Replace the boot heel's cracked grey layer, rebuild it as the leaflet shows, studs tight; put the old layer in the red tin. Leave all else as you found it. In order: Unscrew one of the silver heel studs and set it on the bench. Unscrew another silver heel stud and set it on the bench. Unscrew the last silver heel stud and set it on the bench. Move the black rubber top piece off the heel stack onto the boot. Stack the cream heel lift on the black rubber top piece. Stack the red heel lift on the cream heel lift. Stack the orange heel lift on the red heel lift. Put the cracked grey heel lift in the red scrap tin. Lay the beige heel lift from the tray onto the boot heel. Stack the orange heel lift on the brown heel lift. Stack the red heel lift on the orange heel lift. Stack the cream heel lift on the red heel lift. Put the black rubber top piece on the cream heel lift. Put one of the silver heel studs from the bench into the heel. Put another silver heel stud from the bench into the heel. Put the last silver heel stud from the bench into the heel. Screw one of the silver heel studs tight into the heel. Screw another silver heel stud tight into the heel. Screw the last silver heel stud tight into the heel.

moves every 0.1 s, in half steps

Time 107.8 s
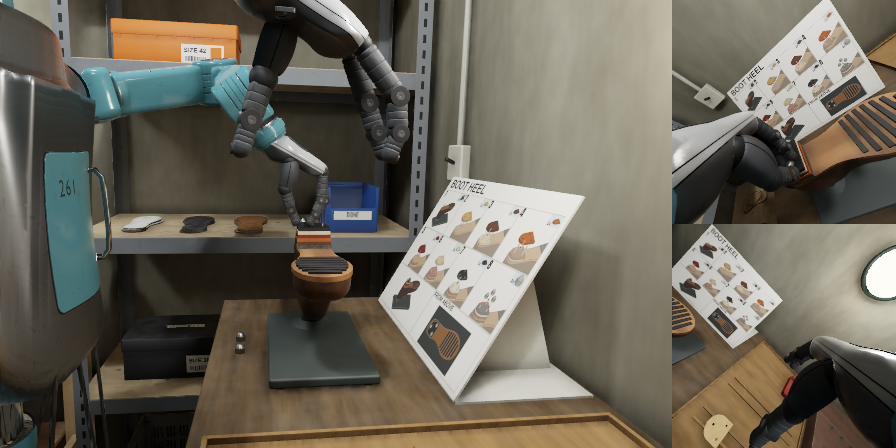C509 R496499349500600500597500523096t515488623i521606624m504606625e453490284 L488529452500600499406499466007t515467624i524445625m506444625e440467510

L498504502502386500500e556474404
L498504502502386500500e542450399
L498504502502384500500e530448402
L498504502502384500500e525476418
L498502502502396500500t501493498i499502499m500503499e520494435
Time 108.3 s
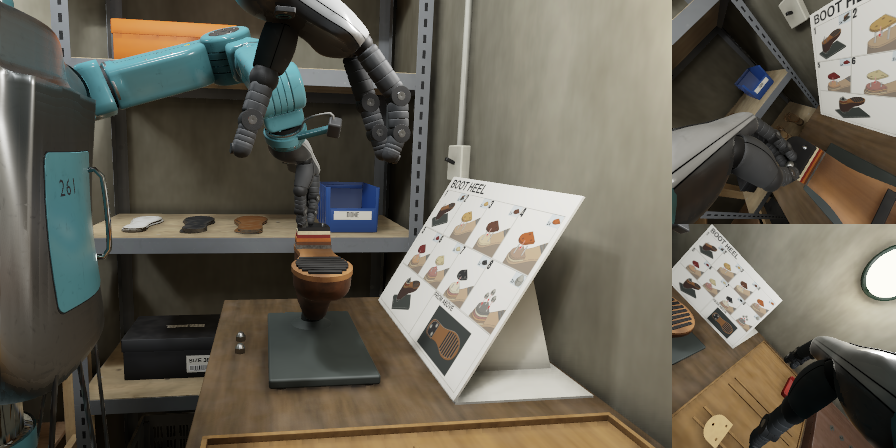C509 R496499349500600500597500523096t515488623i521606624m504606625e453490283 L488529453500600499482500402007t515467624i524446625m506444625e451458486

L498500502500448500500t500498500i500501500m500501500
L498496500500508500500t500501500i500499500m500499500
L498496502500558500500t500501500i500499500m500499500e485476519
L500498502500590500500t500502500i500498500m500498500
L500498500500602500500t500502500i500498500m500497500
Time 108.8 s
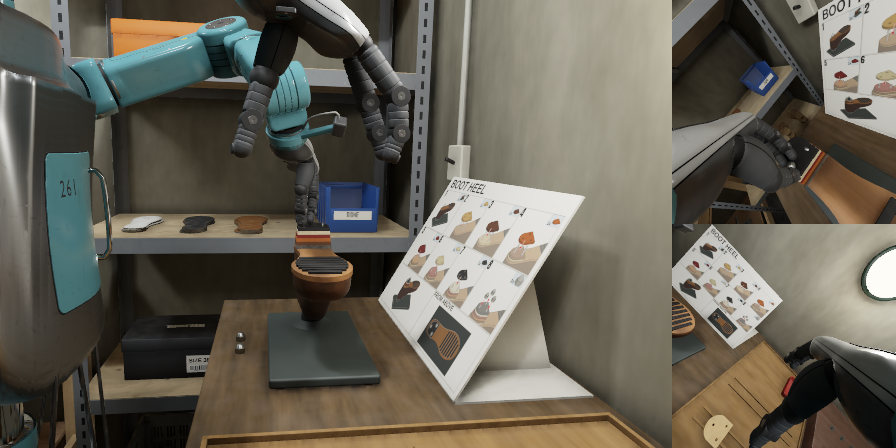C509 R496499349500600500597500523096t515488623i521606624m504606625e453490284 L488529453500600500478500402011t515470625i524443625m505442625e449455487

L500500500500604500500t500504500i500496500m500496500
L500500500500606500500e458488569
L500500500500606500500t500500499i500496500m500497500
L500500500500604500500t500498500i500496500m500497500
L500500500498604500500t500498500m501498500e439514584
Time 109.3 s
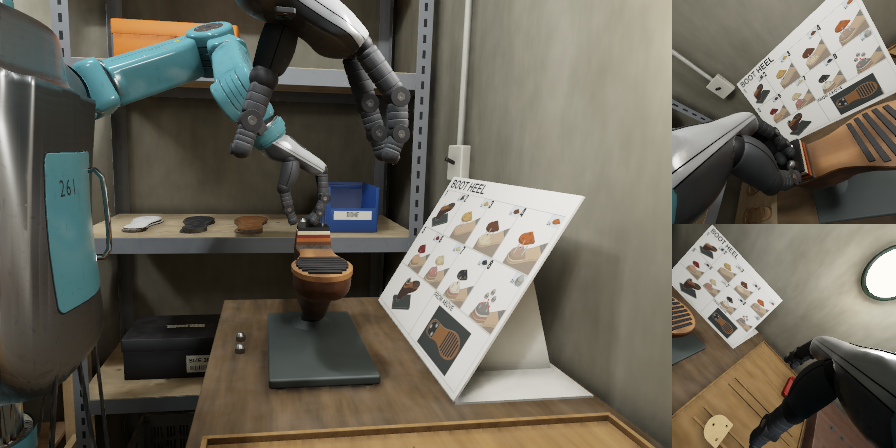C509 R496500349500600500597500523096t515488623i521606624m504606625e453490283 L487529453500600500411500454018t515472624i524439625m505438625e437453506

L500500500498604500500
L500498500500602500500
L500502502500590500500e458502537
L502500502498578500500
L504498500498570500500m500499500
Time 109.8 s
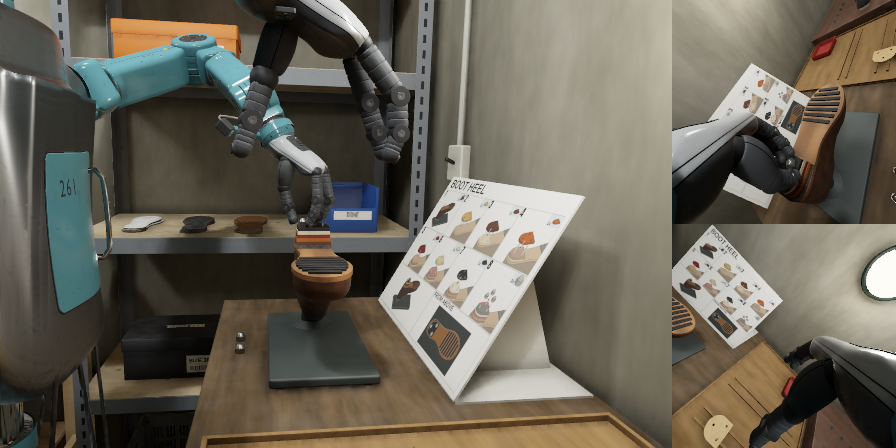C509 R496499349500600500597500523096t515488623i521606624m504606625e453490283 L487529453500600501412500547019t515471624i524436625m506436625e425455519

L504500500498568500500e495542522
L502500500500568500500e508576524
Re500500500 L500500500500570500500e513590519
L500500500500580500500e524596504
L500502500500594500500
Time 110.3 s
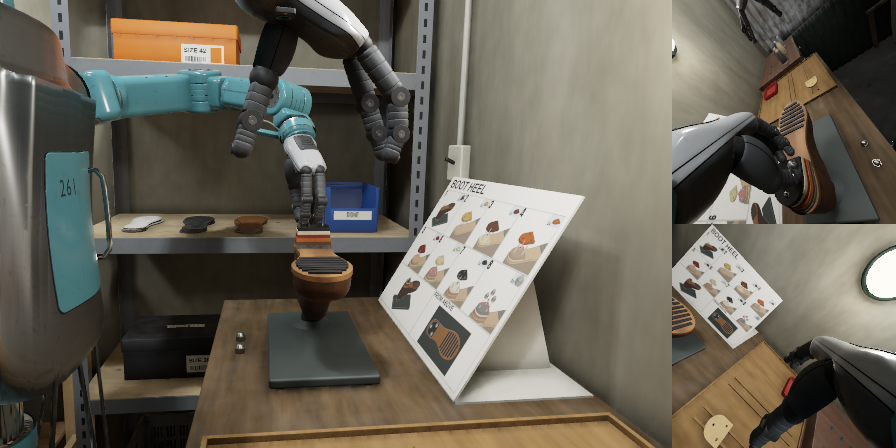C509 R496500349500600500597500523096t515488623i521606624m504606625e453490283 L488528453500600500458500591020t515471624i524436625m506436625e427473523

L500502500500602500500
L500500500500604500500
L500500498502606500500
L500500498502606500500t500498500i500502500m500501500e567506422
L500504498502584500500t500495500i500505500m500505500
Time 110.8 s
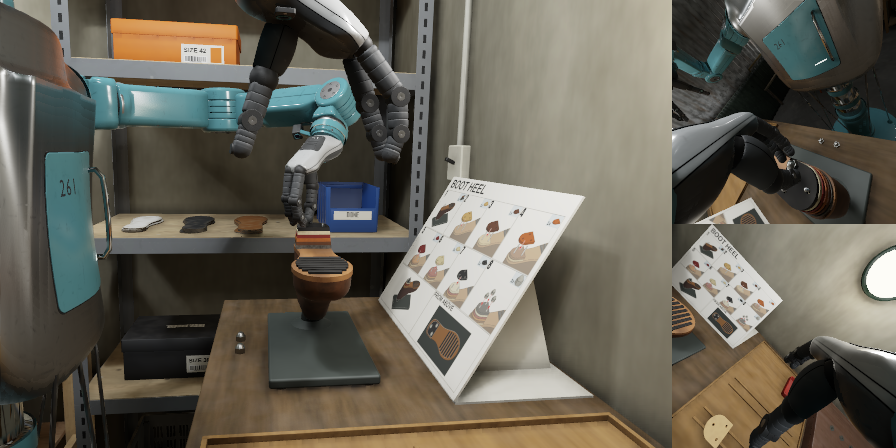C509 R496500349500600500597500523096t515488623i521606624m504606625e453490284 L487528453500600499541501591019t515471624i524436625m506436625e443482509

L500506500502556500500t500495500i500505500
L500504502502530500500t500495500i500505500m500505500
L500504500t500501500i500505500m500505500
Li500506500m500505500
Lt500498500i500503500m500501500
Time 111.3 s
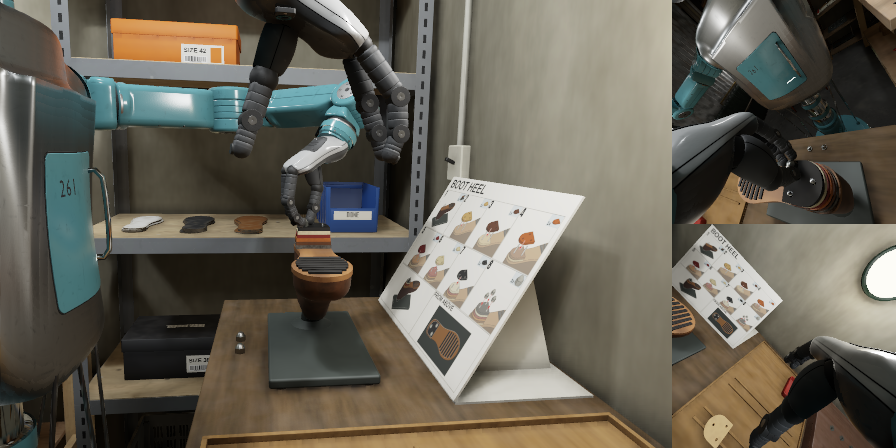C509 R496500349500600500597500523096t515488623i521606624m504606625e453490284 L487529452499600499571501571010t516468625i524443626m507442626e447483503

L502504502502496498500t500492498i499501499m500501499
L502506502504462498500t500487497i499502498m500502498e482494529
L502506500504418500500t500486496i498504498m499504498
L500504500502394500500i498506498e435492580
L500504500500386500500t504489497
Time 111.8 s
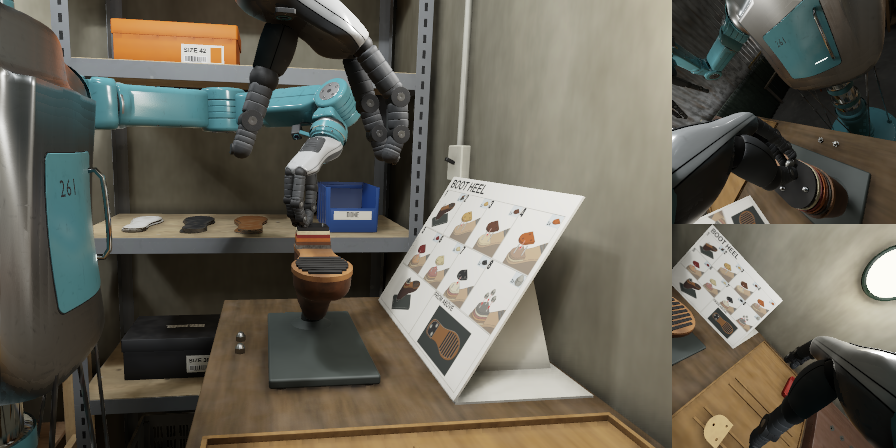C509 R496500349500600500597500523096t515488623i521606624m504606625e453490284 L487529453500600501539499592007t513466624i524443625m506443625e440481513

L502504500500386500500
L504504500500388498500i499505498e437460550
L502504500498398498500e452446531
L502504500498412498500
L502504500498420498500
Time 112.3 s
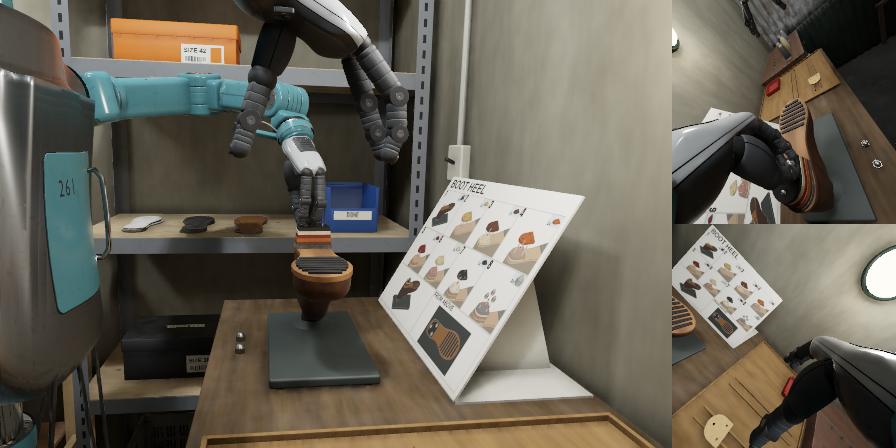C509 R496500349500600500597500523096t515488623i521606624m504606625e453490284 L487529453500600501441499580007t514466624i524444625m506443625e426472524

L502504502500420500500e496486502
L502504502500416500500
L502504502500412498500
L502504502500404496500
L502504502500396498500
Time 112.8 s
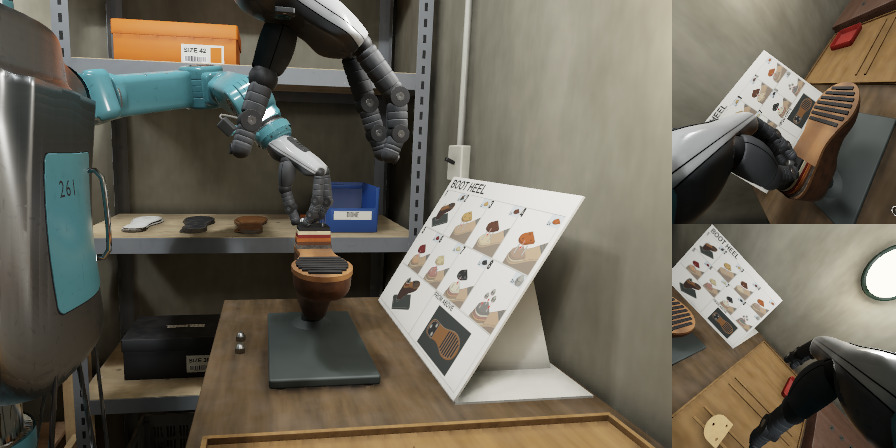C509 R496500349500600500597500523096t515488623i521606624m504606625e453490284 L487529453499600500401499515007t515466624i524444625m506443625e429469521

L502504502500388498500e568484431
L502504502502386498500
L502504502502386498500e570494409
L500504502502386500500e556474404
L500504502502386500500e540444399
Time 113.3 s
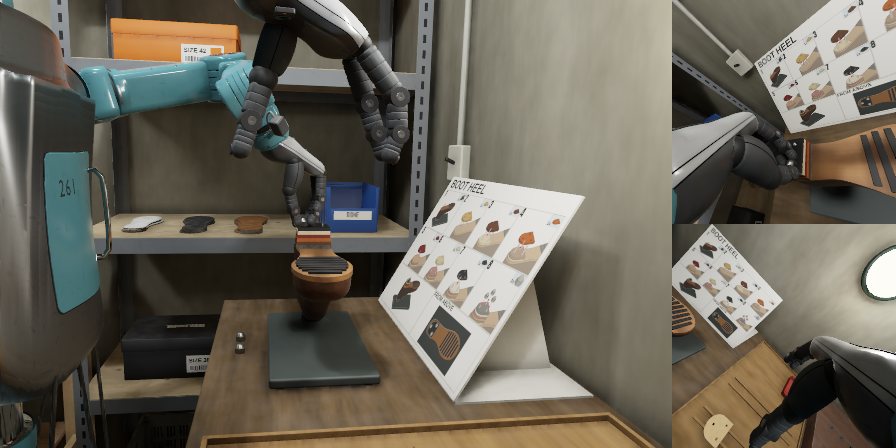C509 R496500349500600500597500523096t515488623i521606624m504606625e453490284 L487529452500600499435499424007t515466624i524444625m506443625e446465500

L500504504502384500500e530446400
L500504504502384500500
L500502504502396500500t503492498i499504499m500503499e520496437
L500500502502448500500t501497499i500502499m500501499
L500496502502508498500t500501500i500499500m500499500e493478492
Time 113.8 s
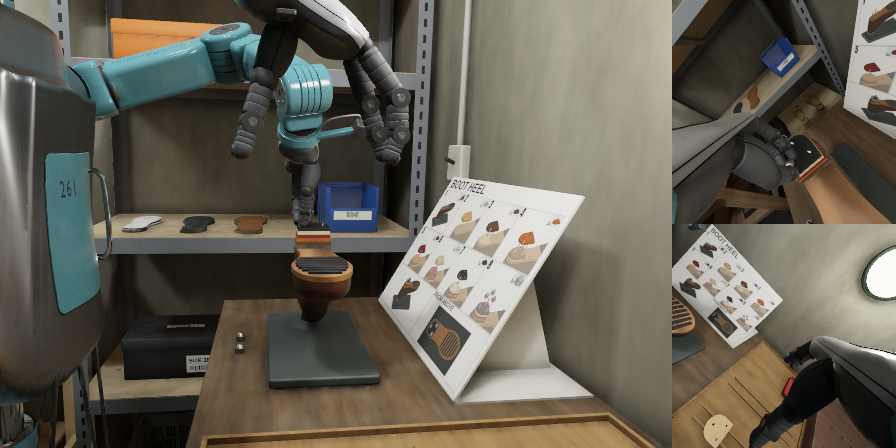C509 R496500349500600500597500523096t515488623i521606624m504606625e453490284 L487529453499600499516499401008t515466625i524444625m506443625e452458482

L500496504502560498500t500501500i500499500m500499500
L500496504502590498500t500502500i500498500m500498500
L500498502500602498500t500502500i500498500m500497500
L502500502500604500500t499503499i500495500m500495500e462478567
L502500500500604500500i499495500m500495500
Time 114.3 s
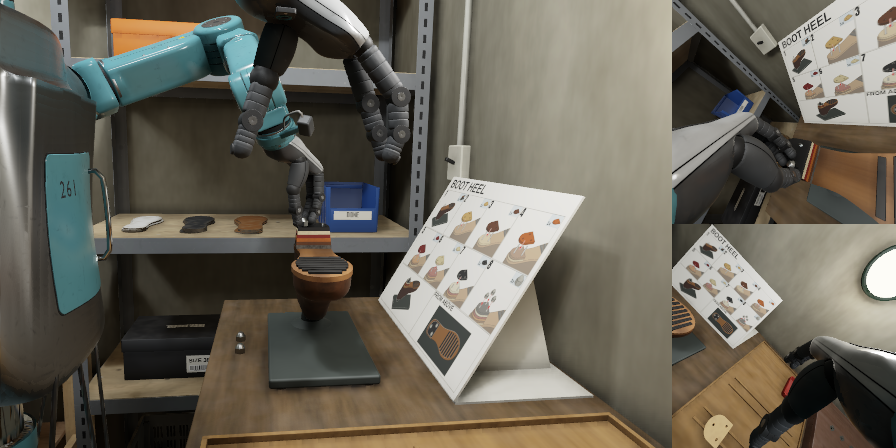C509 R496500349500600500597500523096t515488623i521606624m504606625e453490284 L488529453500600500443500418015t515470625i525440625m506439625e445453493

L500498500500604500500t500501499
L500500500500606500500m501498500e445506584
L500500500498606500500t500499500i500499500
L500500500498606500500e439518576
L500500500498602500500
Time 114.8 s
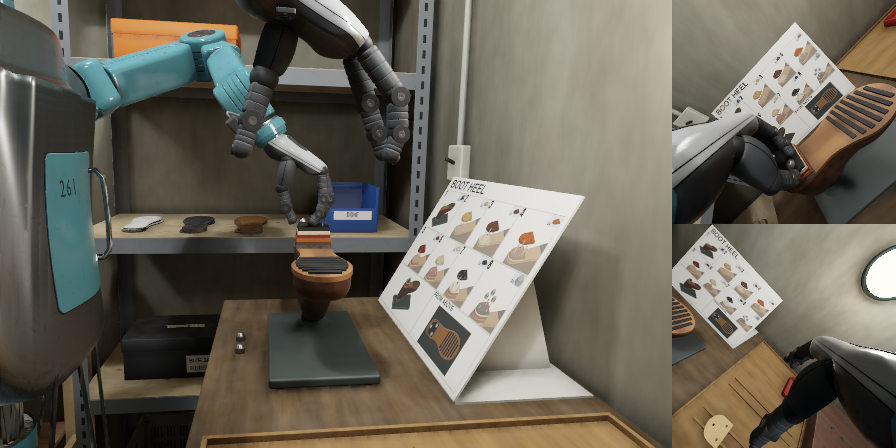C509 R496500349500600500597500523096t515488623i521606624m504606625e453490284 L487529453499600500400499491020t515471624i524436625m506436625e431454514

L500500500498590500500e458506539
L502500502498576500500
L504498502498568500500
L502498500500566498500e495538520
L502500498500568498500e504566524
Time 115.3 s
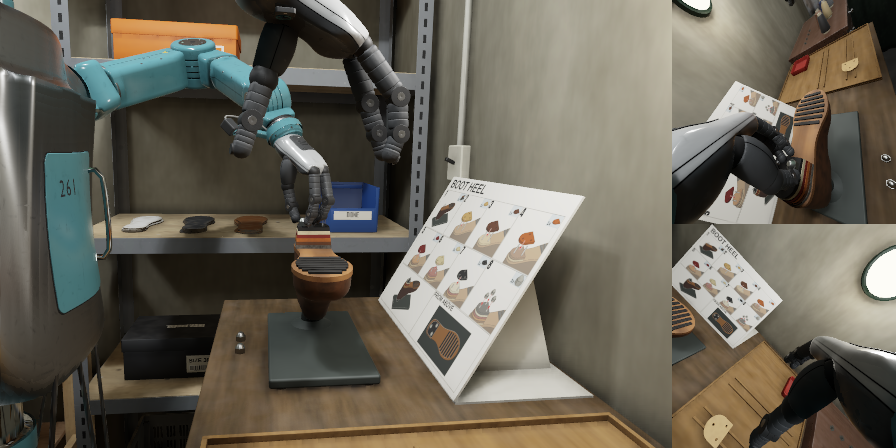C509 R496500349500600500597500523096t515488623i521606624m504606625e453490284 L488528453500600500421500561019t515471624i524436625m507436625e425459521

L500500500500570500500e513588521
L500500500500580500500e526596504
L500500502500592500500
L500502500500600500500
L500500498500604500500
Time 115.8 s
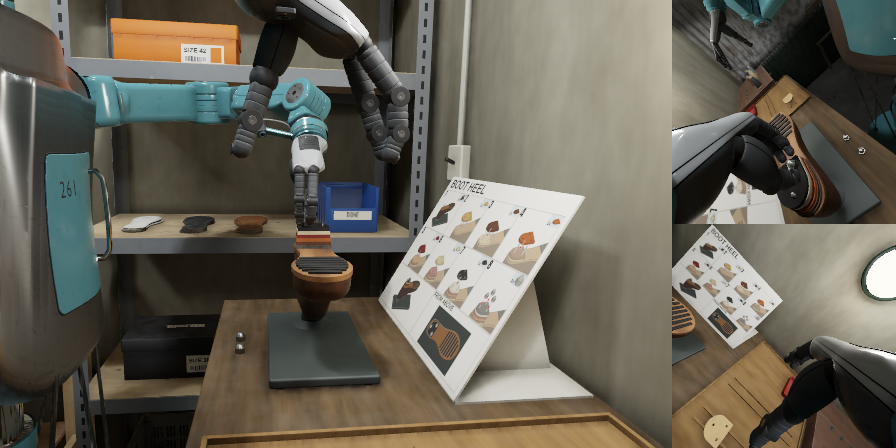C509 R496500349500600500597500523096t515488623i521606624m504606625e454490284 L488528453500600500482500598019t515471624i524436625m507436625e432478520

L500502498500606500500
L500502500502606500500
L500504500502586500500t500496500i500504500m500504500e554500430
L500506498502560500500
L500504500502532500500t500496500i500505500m500504500
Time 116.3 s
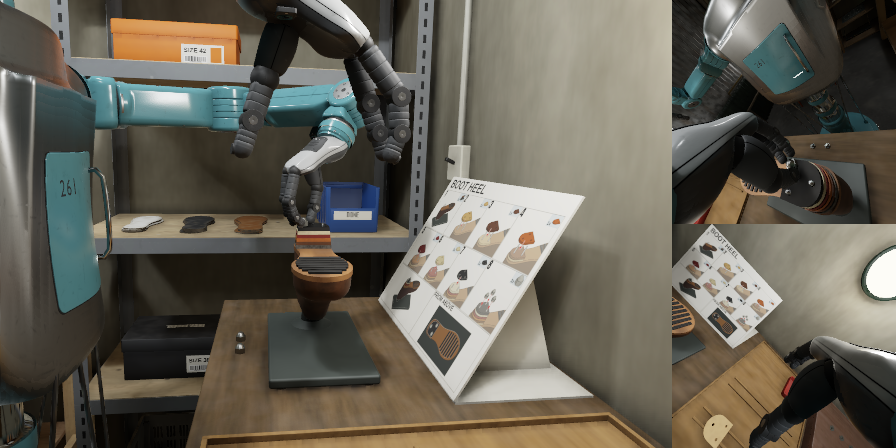C509 R496500349500600500597500523096t515488623i521606624m504606625e453490284 L487529452500600499566501575014t515468624i524439625m507438625e446482504

L500504500502512500500t500501500i500505500m500504500
Li500505500m500504500
Li500505500m500505500
Li500501500m499500500
L502504502502466498500t500496499i499502499m500500499
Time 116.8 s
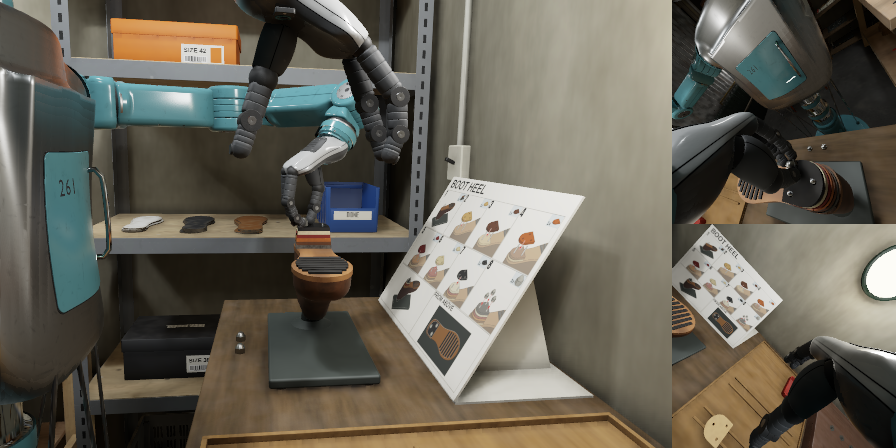C509 R496500349500600500597500523096t515488623i521606624m504606625e453490283 L487529452500600499571501571010t515469624i524444626m506443625e447482503

L502504502502422498500t500491498i499503498m500502498e454496565
L500502502502394500500t501490497i499505498m500504498
L500502502500386500500t503491498
L502502500500386500500e430478567
L502502500498388500500t504493498e435458552
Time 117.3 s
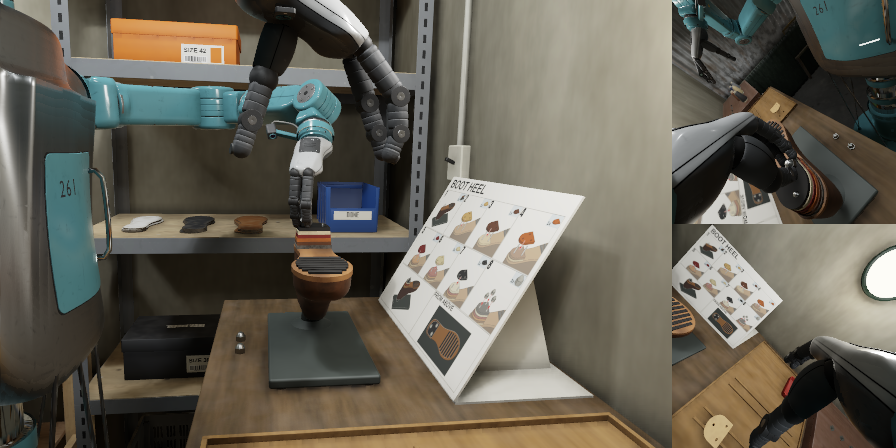C509 R496500349500600500597500523096t515488623i521606624m504606625e453490284 L487529453500600501502499600008t513466623i525444625m506443624e433479520

L504502502498396498500
L506502502498408498500e465450518
L510502501498416498500
L508502505498416498500i499499500m500509497e494482500
L504502506498416498500m499507498e506500496
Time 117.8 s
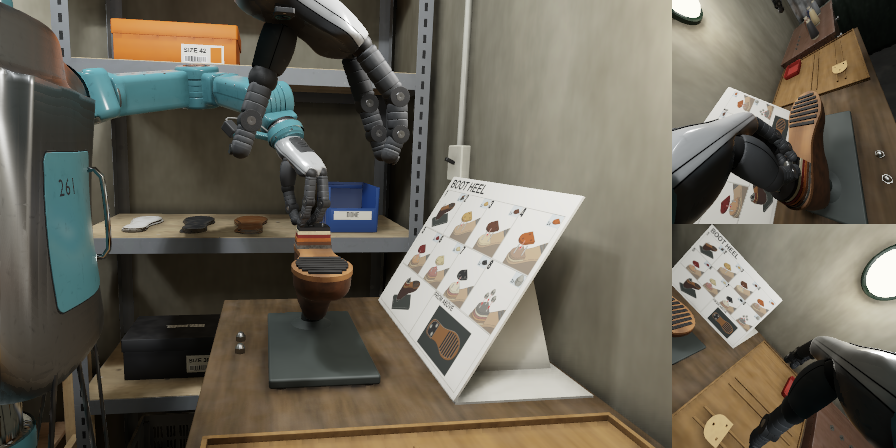C509 R496500349500600500597500523096t515488623i521606624m504606625e453490283 L487529452500600501421499561006t518465623i524447624m507442625e425469524

L504502506498412498500t498493499i499501500
L504502506500404500500
L502502506500396500500
L502504506502390498500t496493497e566484434
L500504506502386498500
